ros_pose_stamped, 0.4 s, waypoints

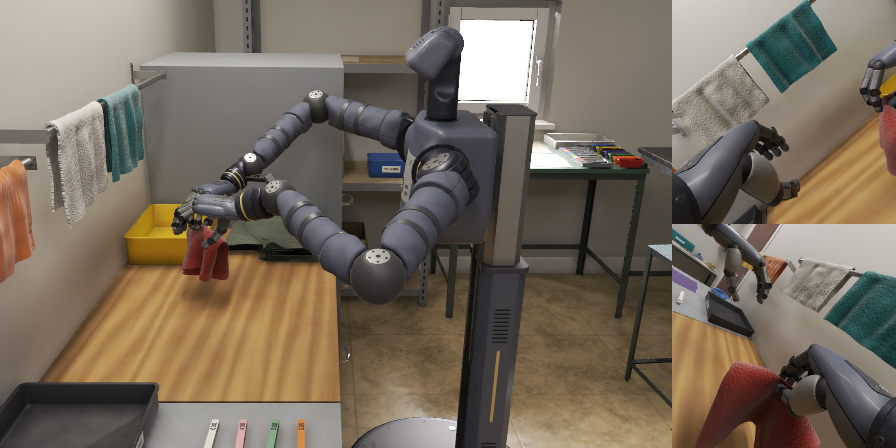R 623 -31 182, 32 40 -86, 53 68 51, 2, tips 17 45 121, 20 63 126, 3 62 126, -13 57 122, -28 57 109. L 597 191 242, 54 -14 -83, -80 20 -56, 44, tips 15 -17 124, 21 -76 125, 4 -77 126, -13 -77 122, -28 -79 109. Base. Camera 330 1514 731, -2 -94 -33, -100 2 1
right_pose: {position: {x: 0.6231, y: -0.0307, z: 0.1822}, orientation: {x: 0.313, y: 0.912, z: 0.250, w: 0.090}}
right_gripper: {position: 0.0023}
right_thumb: {thumb_x: 0.0165, thumb_y: 0.0455, thumb_z: 0.1205}
right_index: {index_x: 0.0200, index_y: 0.0634, index_z: 0.1260}
right_middle: {middle_x: 0.0031, middle_y: 0.0622, middle_z: 0.1258}
right_ring: {ring_x: -0.0127, ring_y: 0.0573, ring_z: 0.1225}
right_little: {little_x: -0.0277, little_y: 0.0573, little_z: 0.1094}
left_pose: {position: {x: 0.5974, y: 0.1909, z: 0.2421}, orientation: {x: -0.589, y: 0.753, z: -0.231, w: 0.181}}
left_gripper: {position: 0.0440}
left_thumb: {thumb_x: 0.0150, thumb_y: -0.0174, thumb_z: 0.1244}
left_index: {index_x: 0.0211, index_y: -0.0762, index_z: 0.1254}
left_middle: {middle_x: 0.0037, middle_y: -0.0767, middle_z: 0.1255}
left_ring: {ring_x: -0.0126, ring_y: -0.0770, ring_z: 0.1216}
left_little: {little_x: -0.0279, little_y: -0.0788, little_z: 0.1093}
base: {forward: 0.0000, left: 0.0000, turn_left: 0.000}

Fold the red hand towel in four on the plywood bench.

right_pose: {position: {x: 0.6487, y: -0.0507, z: 0.1856}, orientation: {x: 0.437, y: 0.862, z: 0.231, w: 0.109}}
right_gripper: {position: 0.0000}
right_thumb: {thumb_x: 0.0196, thumb_y: 0.0674, thumb_z: 0.1087}
right_index: {index_x: 0.0201, index_y: 0.0428, index_z: 0.1180}
right_middle: {middle_x: 0.0041, middle_y: 0.0510, middle_z: 0.1206}
right_ring: {ring_x: -0.0123, ring_y: 0.0560, ring_z: 0.1212}
right_little: {little_x: -0.0278, little_y: 0.0577, little_z: 0.1094}
left_pose: {position: {x: 0.5974, y: 0.1913, z: 0.2420}, orientation: {x: -0.589, y: 0.753, z: -0.232, w: 0.181}}
left_gripper: {position: 0.0438}
left_thumb: {thumb_x: 0.0155, thumb_y: -0.0179, thumb_z: 0.1244}
left_index: {index_x: 0.0211, index_y: -0.0763, index_z: 0.1254}
left_middle: {middle_x: 0.0037, middle_y: -0.0768, middle_z: 0.1255}
left_ring: {ring_x: -0.0125, ring_y: -0.0766, ring_z: 0.1216}
left_little: {little_x: -0.0279, little_y: -0.0790, little_z: 0.1093}
